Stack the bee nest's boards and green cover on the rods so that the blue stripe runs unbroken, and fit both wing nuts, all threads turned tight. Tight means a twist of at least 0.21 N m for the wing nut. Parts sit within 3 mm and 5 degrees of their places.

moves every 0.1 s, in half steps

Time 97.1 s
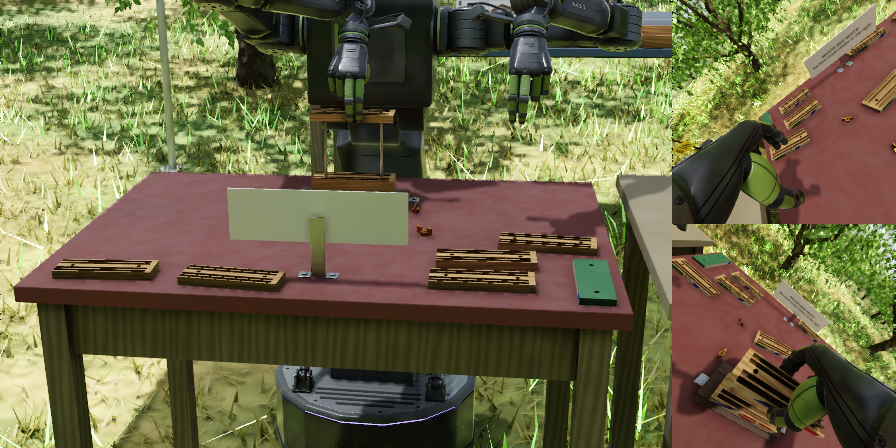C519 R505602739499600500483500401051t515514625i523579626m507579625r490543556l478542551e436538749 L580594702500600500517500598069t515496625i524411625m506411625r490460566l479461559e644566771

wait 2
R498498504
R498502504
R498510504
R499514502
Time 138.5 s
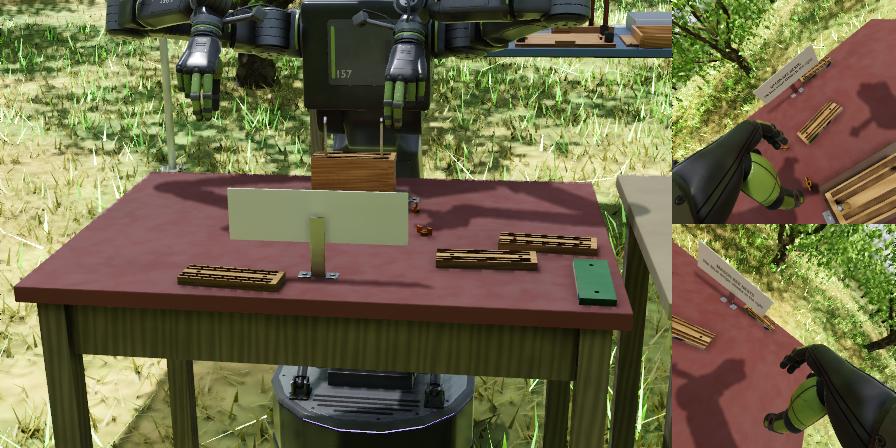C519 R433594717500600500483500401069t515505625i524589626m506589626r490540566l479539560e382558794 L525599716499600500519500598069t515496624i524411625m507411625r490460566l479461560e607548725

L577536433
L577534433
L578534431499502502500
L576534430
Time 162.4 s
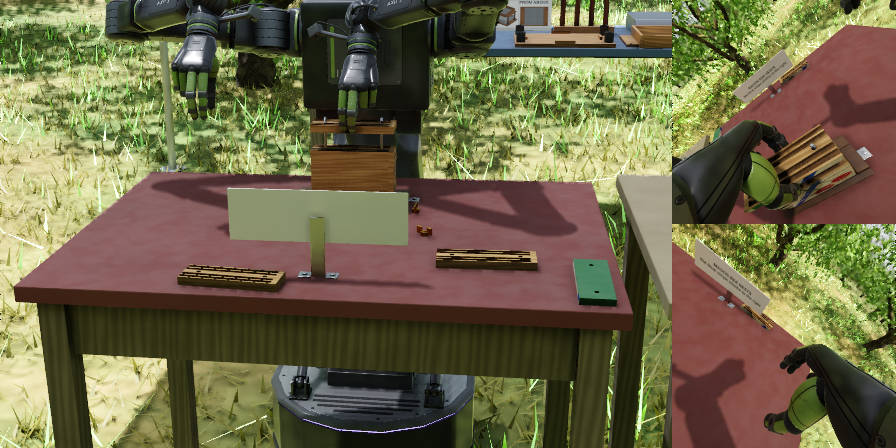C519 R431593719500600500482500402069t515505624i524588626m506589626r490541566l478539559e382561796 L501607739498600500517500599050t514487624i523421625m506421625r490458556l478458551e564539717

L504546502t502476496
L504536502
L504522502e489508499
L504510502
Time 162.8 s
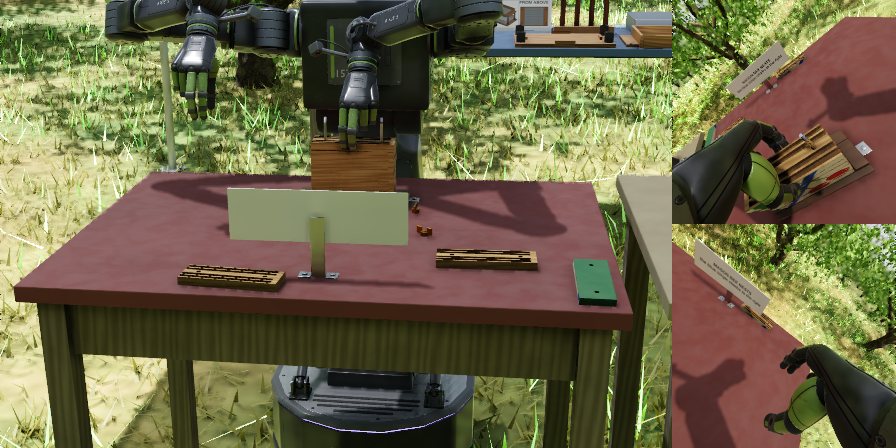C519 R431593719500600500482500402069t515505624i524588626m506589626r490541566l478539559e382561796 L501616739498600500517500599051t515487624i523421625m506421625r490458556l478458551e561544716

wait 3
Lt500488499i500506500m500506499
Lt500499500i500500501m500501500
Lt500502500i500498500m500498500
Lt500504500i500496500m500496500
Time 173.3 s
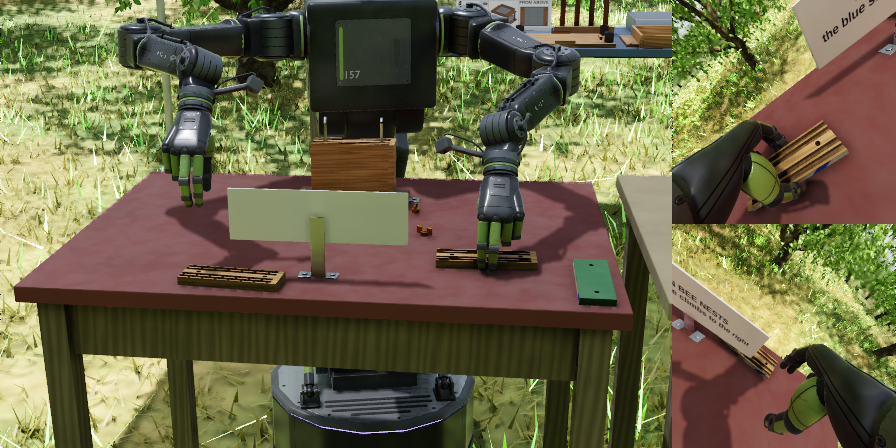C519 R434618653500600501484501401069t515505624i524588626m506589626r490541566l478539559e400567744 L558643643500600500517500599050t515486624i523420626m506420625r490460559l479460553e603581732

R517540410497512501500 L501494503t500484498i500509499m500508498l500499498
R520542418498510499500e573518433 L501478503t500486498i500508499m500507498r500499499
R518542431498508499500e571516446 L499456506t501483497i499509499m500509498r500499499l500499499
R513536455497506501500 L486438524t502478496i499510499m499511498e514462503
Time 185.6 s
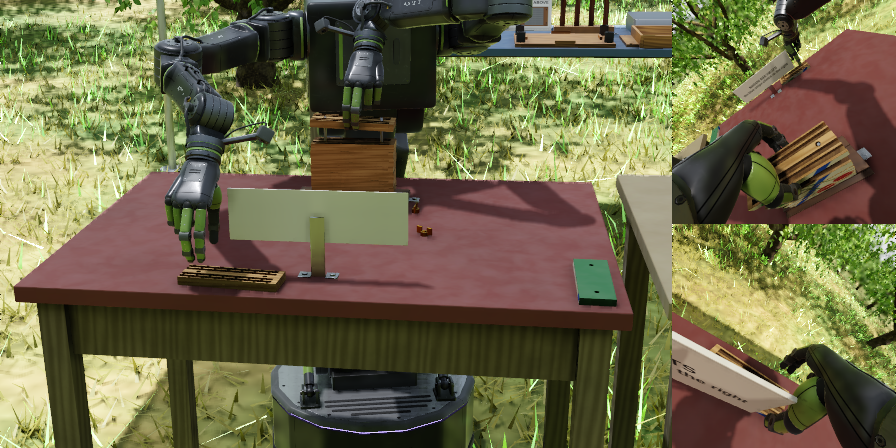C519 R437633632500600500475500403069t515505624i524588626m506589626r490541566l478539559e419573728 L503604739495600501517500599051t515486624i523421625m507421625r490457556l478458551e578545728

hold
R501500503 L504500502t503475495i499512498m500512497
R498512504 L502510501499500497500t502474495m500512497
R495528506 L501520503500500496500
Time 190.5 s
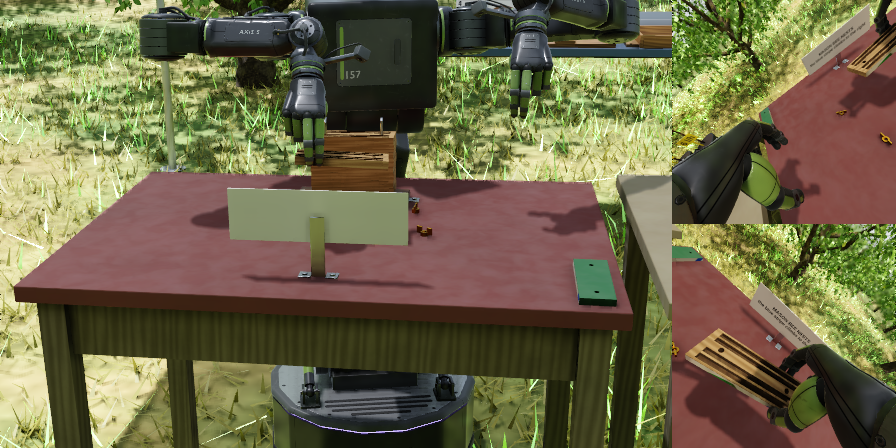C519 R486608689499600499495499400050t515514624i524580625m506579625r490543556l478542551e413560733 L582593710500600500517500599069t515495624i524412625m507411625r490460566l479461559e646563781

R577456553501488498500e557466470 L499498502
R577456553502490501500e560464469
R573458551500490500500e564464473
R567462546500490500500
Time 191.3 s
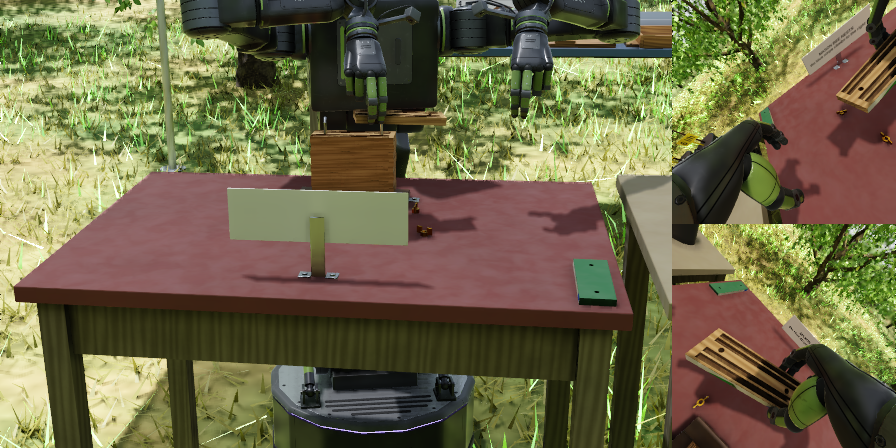C519 R512595705500600500507500400050t515514624i524580625m506580625r490543556l478542551e433548724 L582593710500600500517500599069t515495624i524412625m507411625r490460566l479461559e646563781

R497498501
hold
hold
hold
R496498503 L496498503
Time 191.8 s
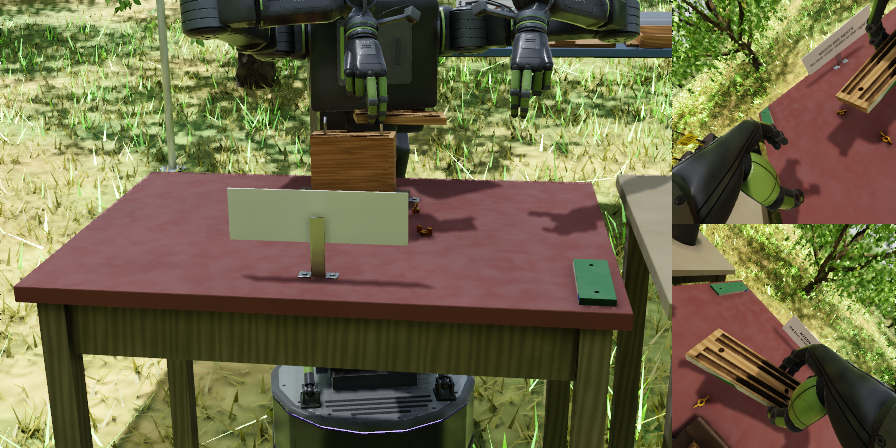C519 R512595705500600500508500400050t515514624i524580625m506580625r490543556l478542551e433549724 L582593710500600500517500599069t515495624i524412625m507411625r490460566l479461559e646563781

R495498502 L495498502
hold
hold
hold
B497500495
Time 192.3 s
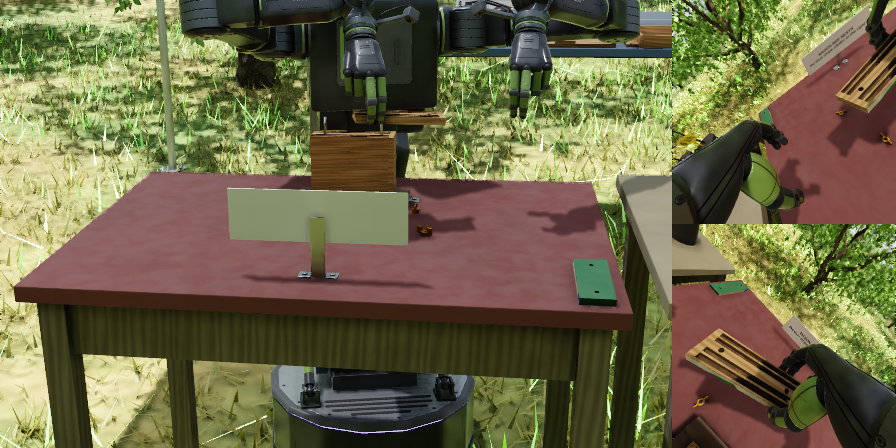C519 R511595705500600500508500400050t515514624i524580625m506580625r490543556l478542551e433549724 L582593710500600500517500599069t515495624i524412625m507411625r490460566l479461559e646563780

B488502481
B477504464
B469506449
B465507444
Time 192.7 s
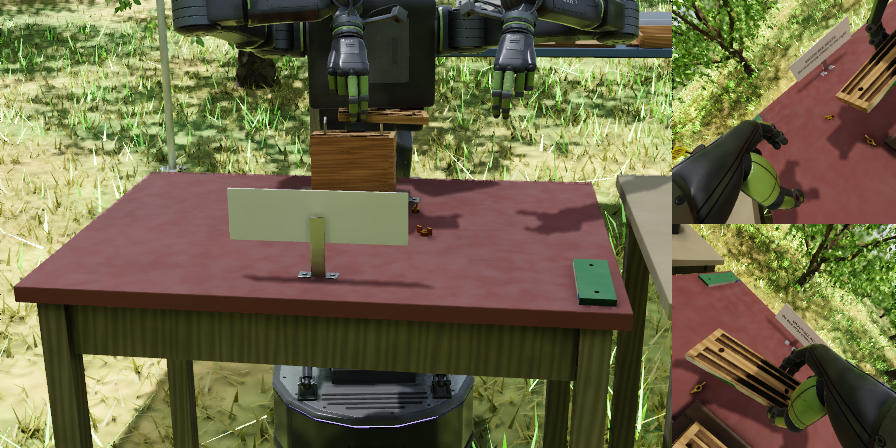C519 R502595714500600500498500400050t515514624i524580625m506580625r490543556l478542551e426548741 L573593712500600501526500596069t515495624i524412625m507411625r490460566l479461559e643563777

B466507447
B473505458
B485503475
hold
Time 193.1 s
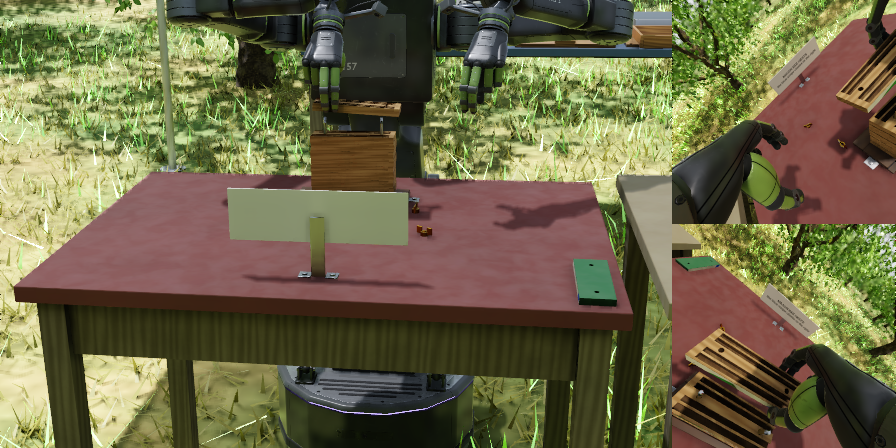C519 R492594730500600499485499401050t515514624i524580625m506580625r490543556l478542551e420549765 L562593719500600500539500592069t515495624i524412625m507411625r490460566l479461559e640563772

hold
hold
hold
hold
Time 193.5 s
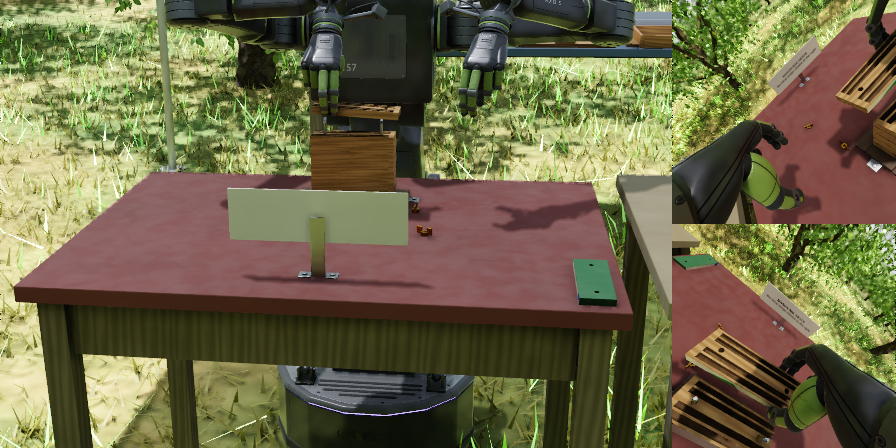C519 R492595727500600500485500401050t515514624i524580625m506580625r490543556l478542551e420549764 L562594717500600501538499592069t515495624i524412625m507411625r490460566l479461559e640563772

hold
hold
hold
hold
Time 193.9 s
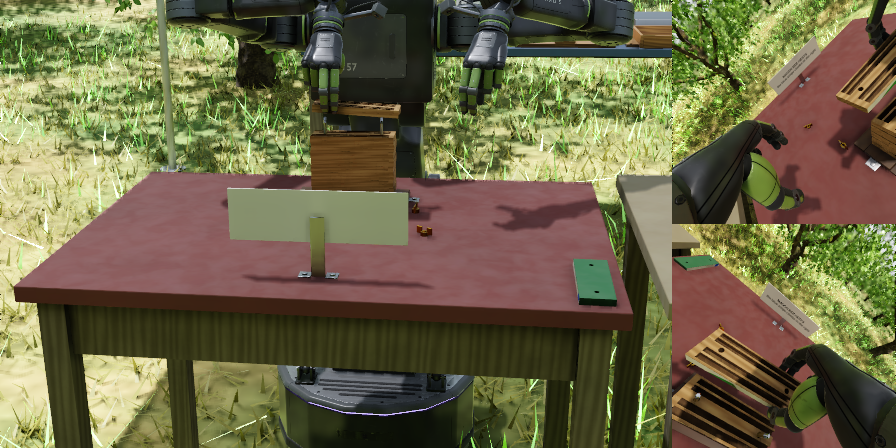C519 R492595728500600500485500401050t515514624i524580625m506580625r490543556l478542551e420549764 L562593718500600500538500592069t515495624i524412625m507411625r490460566l479461559e640563772

hold
R496500522499500497500
R492502543498502495500
R490504553499502493500
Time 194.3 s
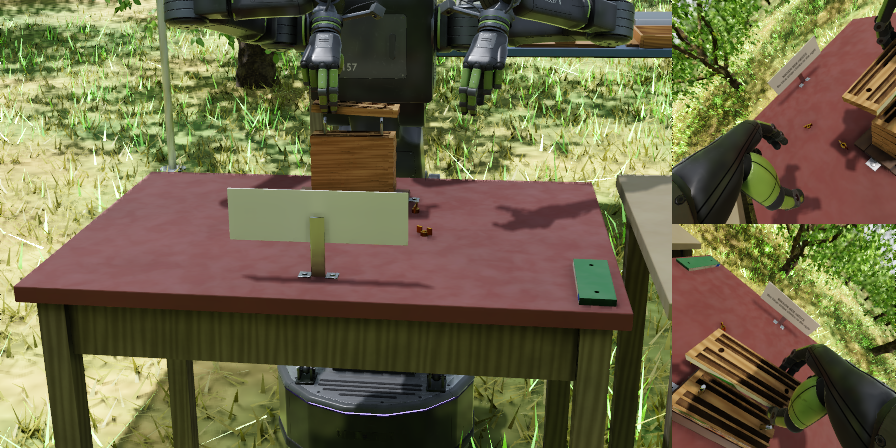C519 R492595732502600499485500401050t515514624i524580625m506580625r490543556l478542551e418549765 L562593718500600501538500592069t515495624i524412625m507411625r490460566l479461559e640563772

R491506556499500493500
R491514545499500493500
R494520530
R496520513
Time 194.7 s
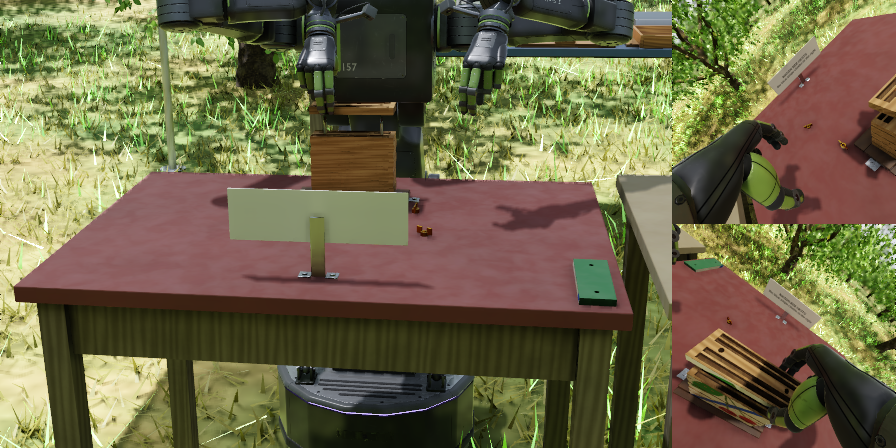C519 R490598742506600498484499401050t515514624i524580625m506580625r490543556l478542551e415551767 L562593718500600500538500592069t515495624i524412625m507411625r490460566l479461559e640563772

R498518504
R499516502
R498514504
R498508504
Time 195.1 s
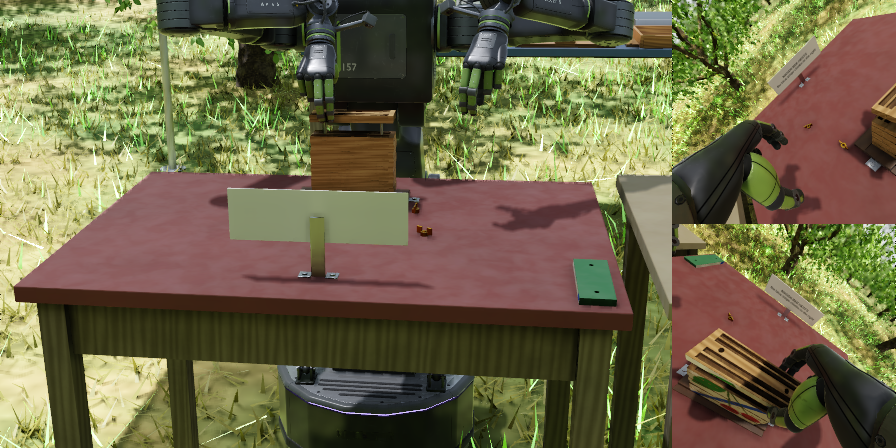C519 R490602742506600499484500401050t515514624i524580625m506580625r490543556l478542551e415554767 L562593718500600501538500592069t515495624i524412625m507411625r490460566l479461559e640563772

hold
R499498502
hold
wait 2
R499498502498502499500
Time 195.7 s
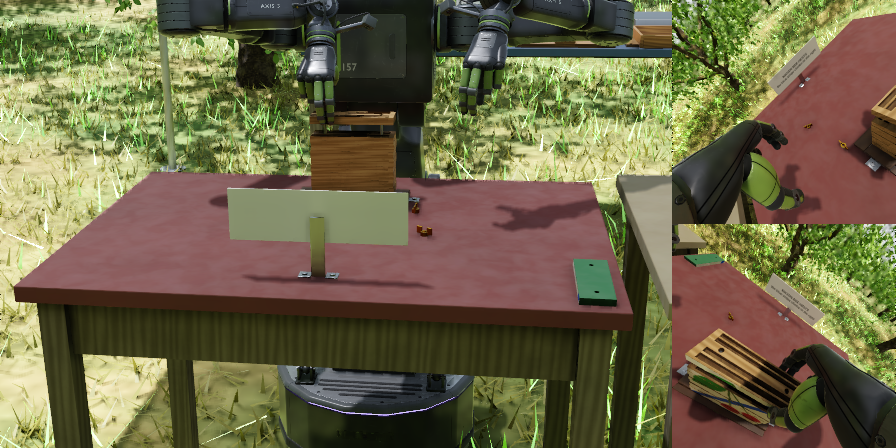C519 R490603742506600499484500401050t515514624i524580625m506580625r490543556l478542551e415554766 L562593718500600500538500592069t515495624i524412625m507411625r490460566l479461559e640563772

R499504502
R498510504500500500500t501525496
R498508504
hold
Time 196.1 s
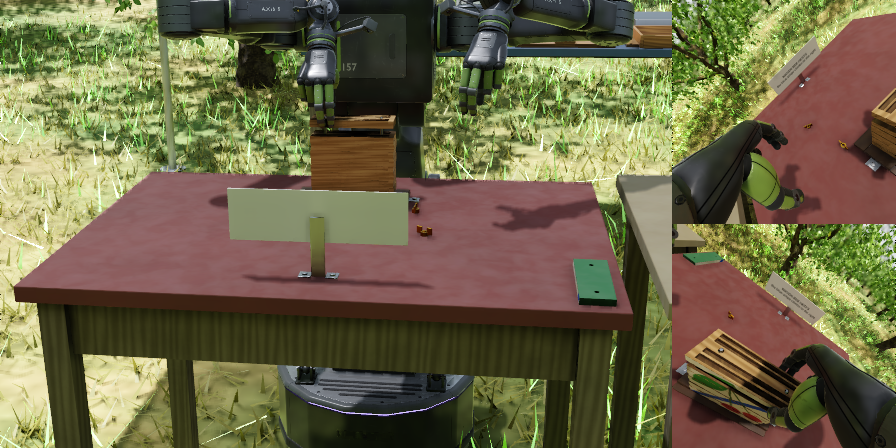C519 R490605742506600498484499401050t514514625i524580625m506579625r490543556l478542551e415555766 L562593718500600500538500592069t515495624i524412625m507411625r490460566l479461559e640563772

Rt501524495i499489499
hold
R499500502
R499508502
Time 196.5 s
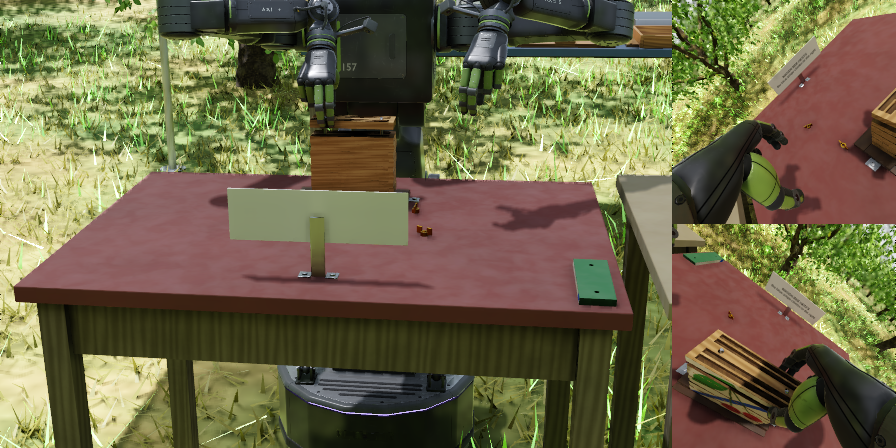C519 R491605742506600498484499401050t514514624i524580625m506580625r490543556l478542551e415555766 L562593718500600500538500592069t515495624i524412625m507411625r490460566l479461559e640563772

R499518502e501506498
R499520502
R498518504
hold
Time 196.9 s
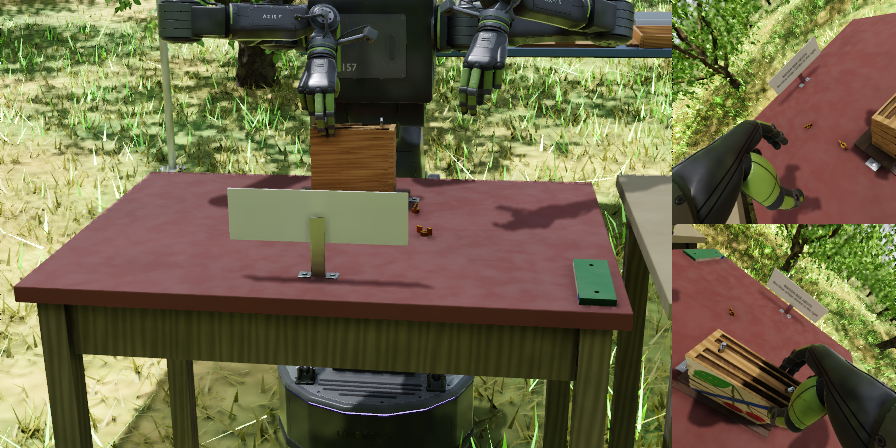C519 R491609742506600498484499401050t514514624i524580625m506580625r490543556l478542551e415557765 L562593718500600500538500592069t515495624i524412625m507411625r490460566l479461559e640563772

hold
R497500501
hold
Rt501517497i499492499m500491498
Rt500506500i500497500m500497500
Rt500499500i500501500m500501500
Rt500497500i500504500m500503500
Rt500496500i500506500m500505500
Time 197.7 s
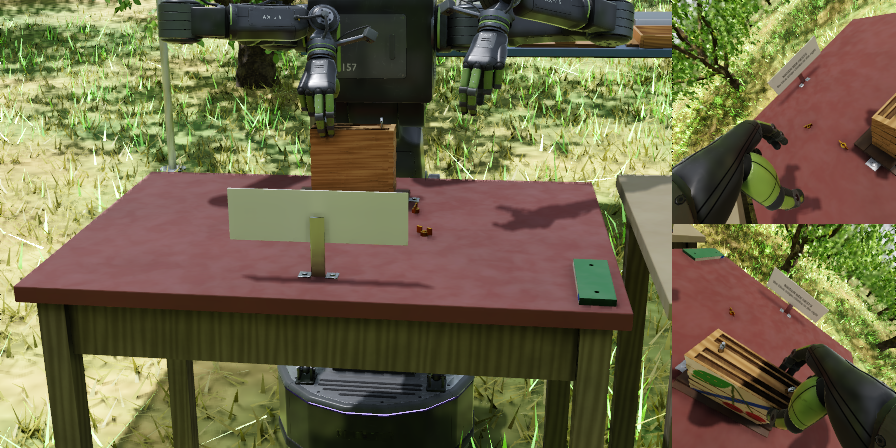C519 R491610742506600499484500401056t514511624i523582625m506582625r490543556l478542551e415557765 L562593718500600500538500592069t515495624i524412625m507411625r490460566l479461559e640563772

Rt501491500i500509500m500510500r500500503l501498502
Rt501493500i500505500m500506500r500499504l501497503
Rt501496500r500498507l500498505
Rr500499504
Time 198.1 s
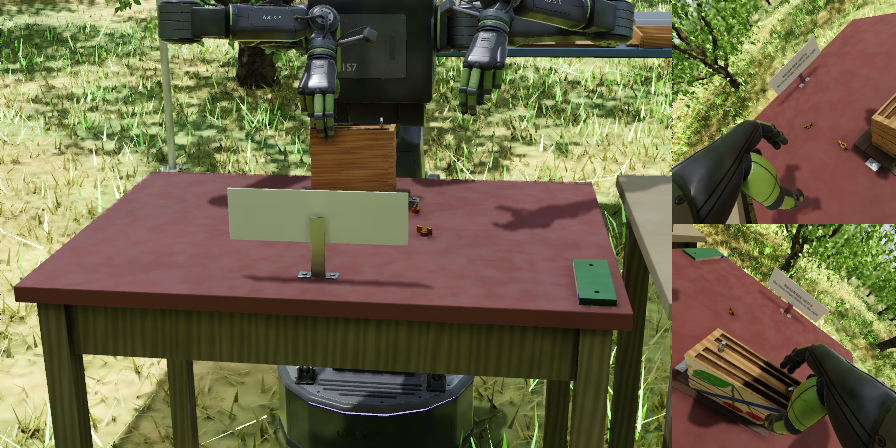C519 R491610742506600498484499401070t515504624i523589626m506589626r490541562l478539555e415557765 L562593718500600500538500592069t515495624i524412625m507411625r490460566l479461559e640563772

R499496502t500501500r500501504l500500503
R499494502r500500502
R499480502r500500502l501500502
R496464503
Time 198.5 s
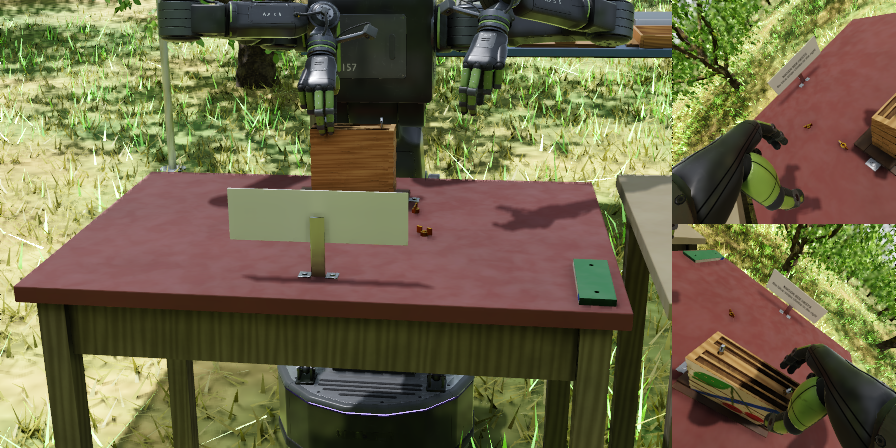C519 R491607742506600498484499401069t515505624i523589626m506589625r490541564l479539558e415556765 L562593718500600500538500592069t515495624i524412625m507411625r490460566l479461559e640563772

R489446504r500499501l501500502
R479436503500498500500r500499501
R449448500499494502500r500499501l500500501
R417470497501490503500e420504577
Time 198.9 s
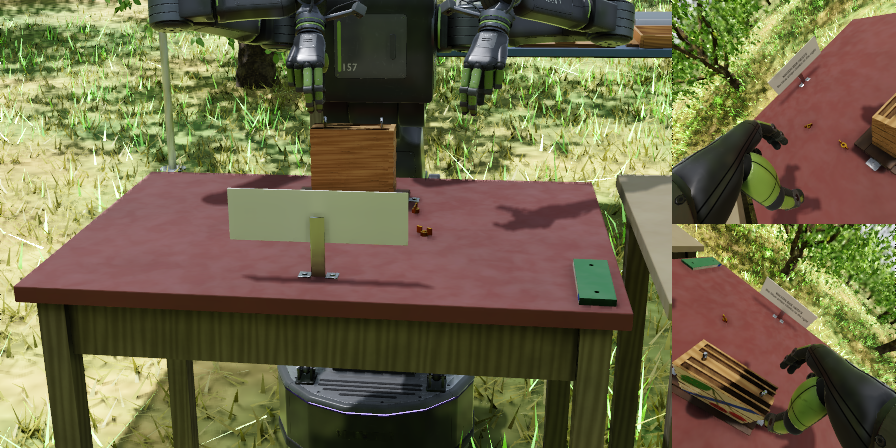C519 R483596742505600498487499401069t515505624i523589626m506589625r490540566l479539559e409552772 L562593718500600500538500592069t515495624i524412625m507411625r490460566l479461559e640563772

R402486496501488503500e414518594
R400492496501488503500e420528599
R403494497501488503500e433530601
R404494496498488504500
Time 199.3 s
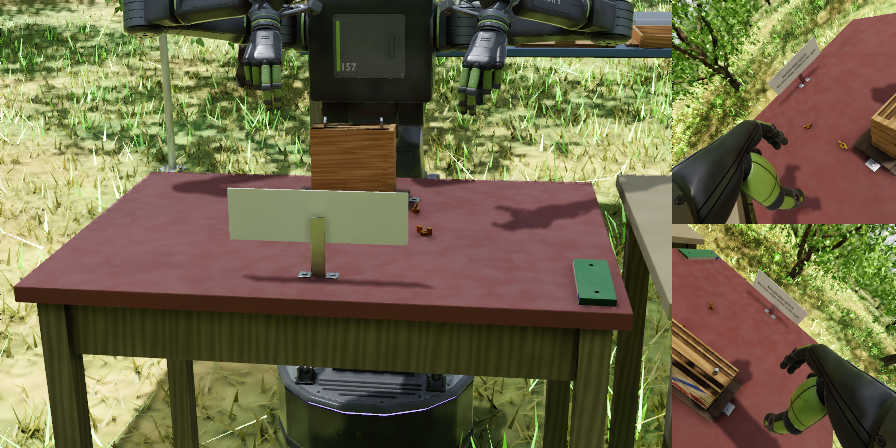C519 R461594741504600500496500400069t515505624i523589626m506589625r490540566l479539560e392557794 L562593718500600500538500592069t515495624i524412625m507411625r490460566l479461559e640563772

R404494496498488504500
R406494496500488504500
R411494496500490504500
R419496496501490503500
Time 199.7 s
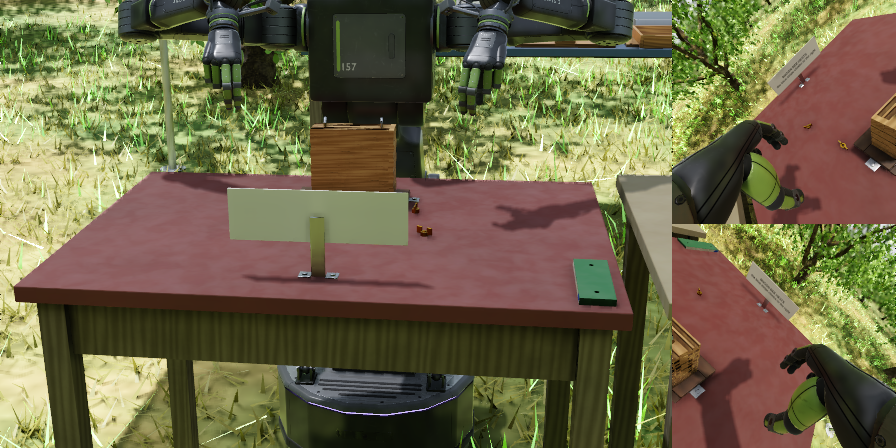C519 R440594740501600500504500400069t515505624i523589626m506589625r490540566l479539560e385563813 L562593718500600500538500592069t515495624i524412625m507411625r490460566l479461559e640563772

R436496498501492503500
R461496499499496502500
R482498500499498502500
hold
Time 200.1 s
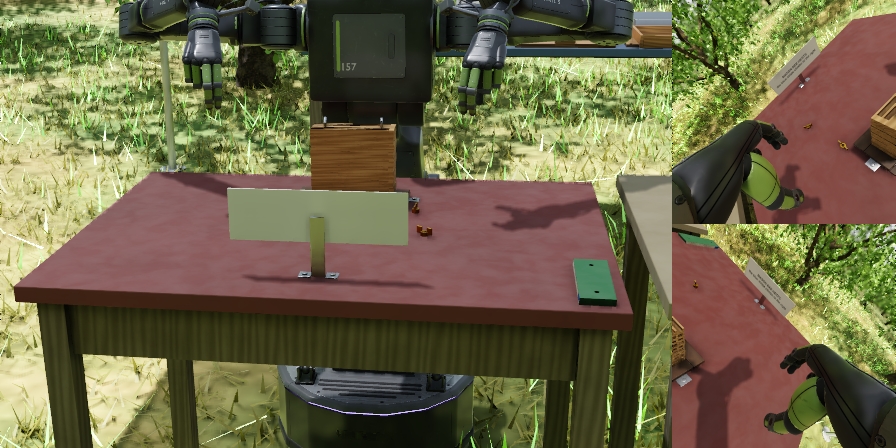C519 R433593740500600500507500400069t515505624i523589626m506589625r490540566l479539560e384565820 L562593718500600500538500592069t515495624i524412625m507411625r490460566l479461559e640563772

hold
R502498501
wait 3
R502498501
hold
hold
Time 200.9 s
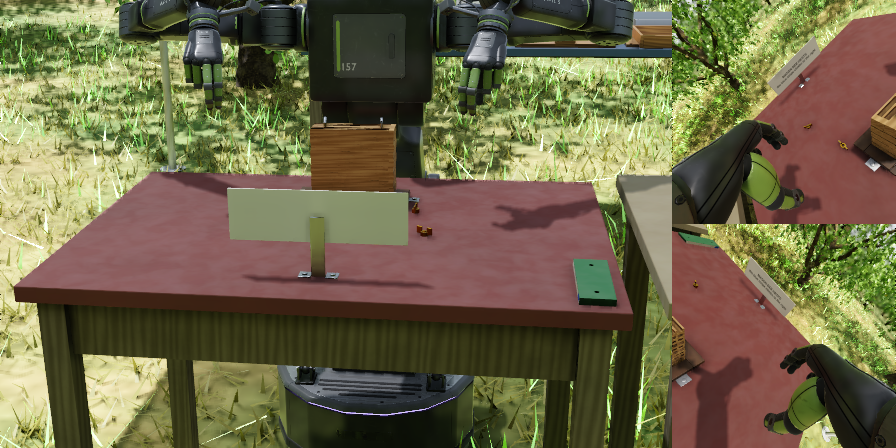C519 R433593739500600500507500400069t515505624i523589626m506589625r490540566l479539560e384565820 L562593718500600500538500592069t515495624i524412625m507411625r490460566l479461559e640563772

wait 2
B501501498
B502502496
B503504494
B504505493
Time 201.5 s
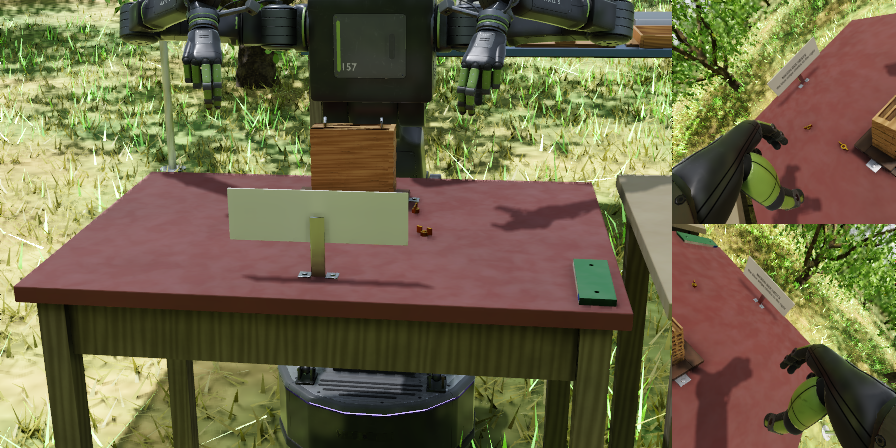C519 R432593740500600500506500400069t515505624i523589626m506589625r490540566l479539560e384565821 L561593717500600500539500592069t515495624i524412625m507411625r490460566l479461559e640563770

B504506491
B505506490
B506507488
B506508488
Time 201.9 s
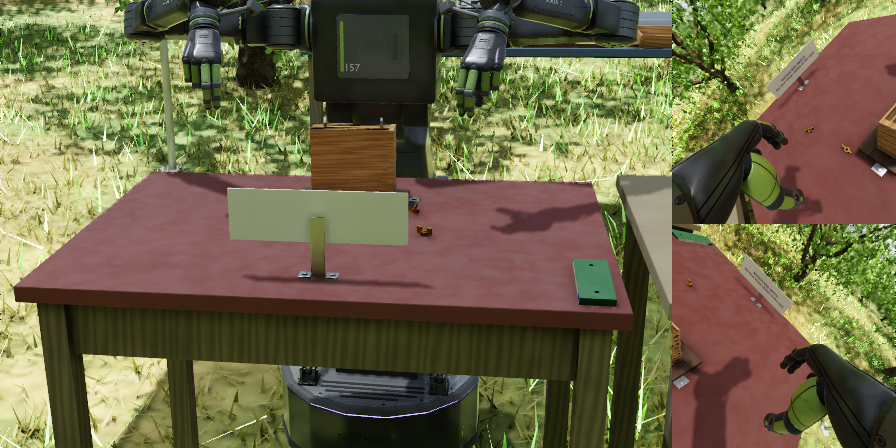C519 R432593740500600500503500400069t515505624i523589626m506589625r490540566l479539560e386565822 L560593713500600500542500591069t515495624i524412625m507411625r490460566l479461559e640563763

B506508487
B506508487
B506507487
B506507488
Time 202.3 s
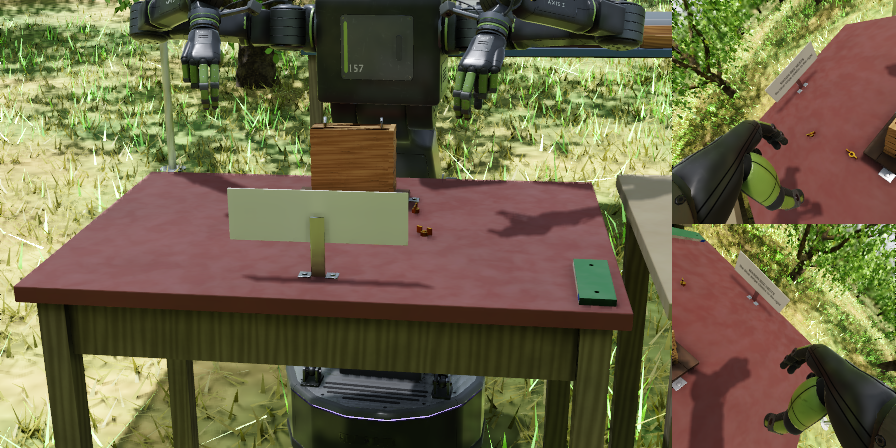C519 R432593740500600500499500400069t515505624i523589626m506589625r490540566l479539560e389565824 L558593708500600500546500589069t515495624i524412625m507411625r490460566l479461559e641563755

B506507489
B505507490
B505506491
B504505492
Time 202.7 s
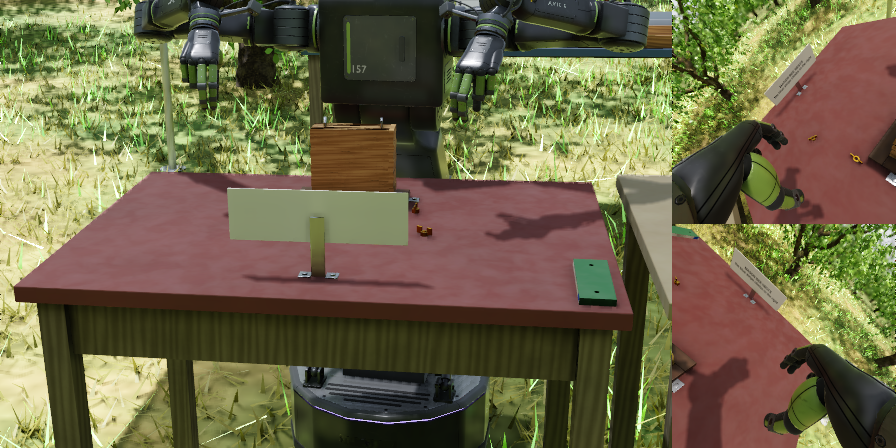C519 R432593740500600500496500400069t515505624i523589626m506589625r490540566l479539560e392565825 L557593704500600500549500587069t515495624i524412625m507411625r490460566l479461559e641563748

B503503494
R499498502 B502502496
B501501498
hold
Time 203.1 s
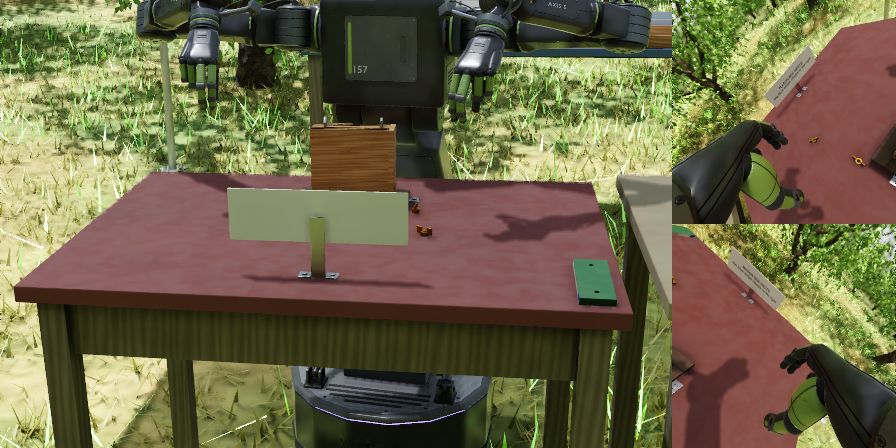C519 R431593740500600500495500400069t515505624i523589626m506589625r490540566l479539560e393565826 L556593702500600500550500587069t515495624i524412625m507411625r490460566l479461559e640563746

hold
hold
hold
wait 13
B501499499
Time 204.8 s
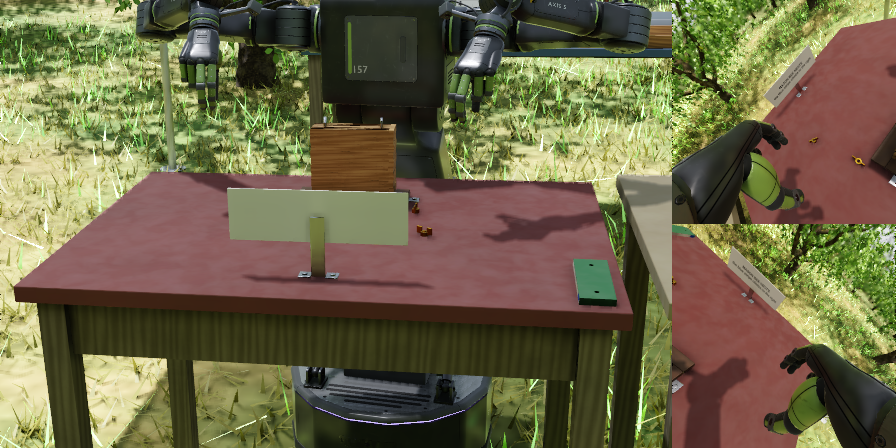C519 R431593740500600500495500400069t515505624i523589626m506589625r490540566l479539560e393565826 L556593702500600500550500587069t515495624i524412625m507411625r490460566l479461559e640563746

B508494489
B519486473
B528478461
B529476459
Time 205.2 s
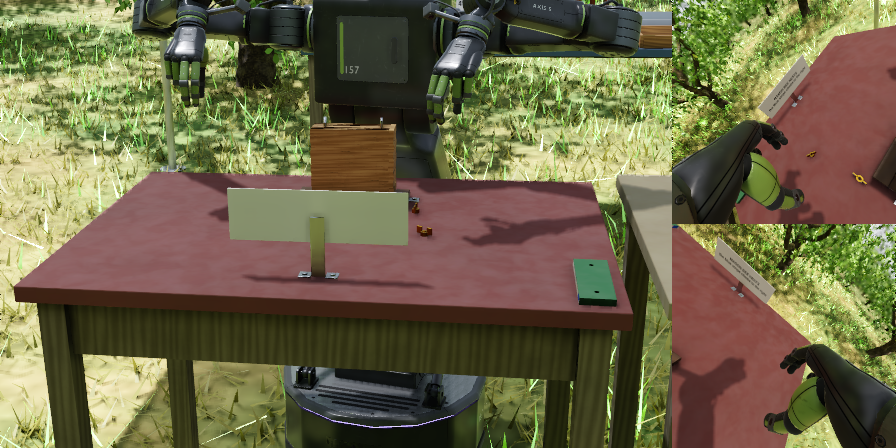C519 R420592742499600500488499401069t515505624i523589626m506589625r490540566l479539560e386565830 L542593696499600500556500583069t515495624i524412625m507411625r490460566l479461559e628563733

B523482468
B511492485
hold
hold
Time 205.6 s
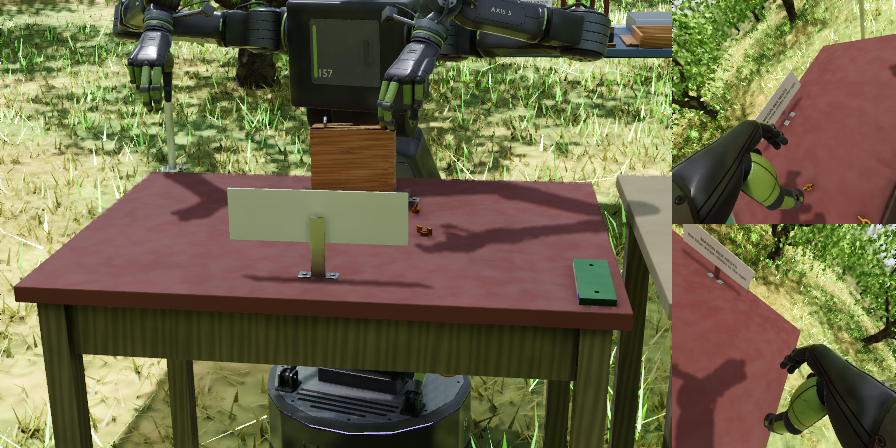C519 R407594743501600500482500402069t515505624i523589626m506589625r490540566l479539560e380565834 L526593690501600501561499579069t515495624i524412625m507411625r490460566l479461559e616563723

hold
hold
hold
hold
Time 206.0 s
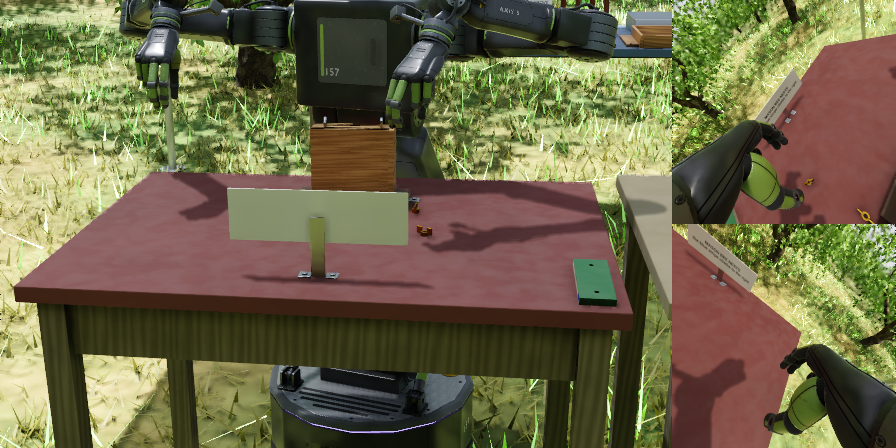C519 R408593744500600500482500402069t515505624i523589626m506589625r490540566l479539560e381565834 L527593690500600500561500580069t515495624i524412625m507411625r490460566l479461559e617563723

hold
hold
L512502495500494500500
L519508485500486500500
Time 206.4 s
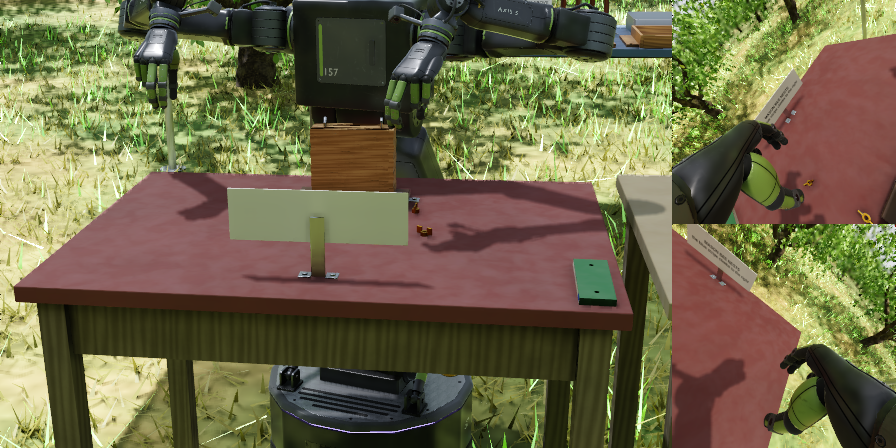C519 R408593744500600500482500402069t515505624i523589626m506589625r490540566l479539560e381565834 L528593689500600500559500581069t515495624i524412625m507411625r490460566l479461559e617563723

L528514474500476500500
L538516467500468500500
L542518465500466500500
L543520461500464500500
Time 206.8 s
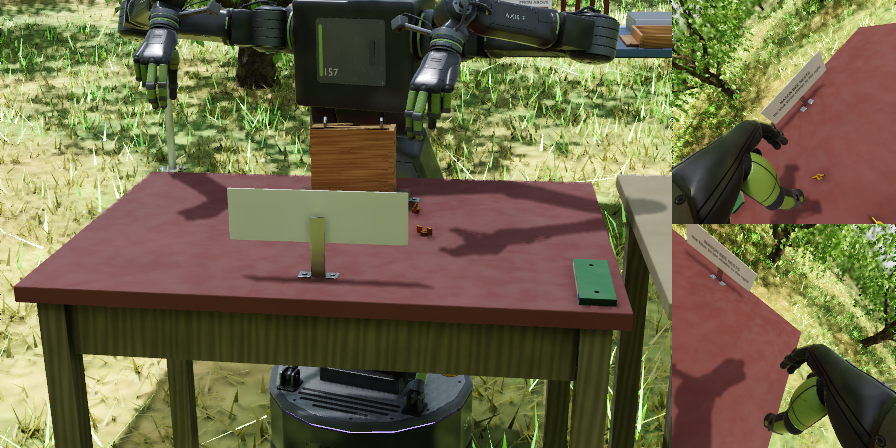C519 R408593744500600500482500402069t515505624i523589626m506589625r490540566l479539560e381565834 L535597683500600501540499591069t515495624i524412625m507411625r490460566l479461559e619565725

L543520461498462499500
L543520461499464497500
L543520461501464498500
L545520462500464500500
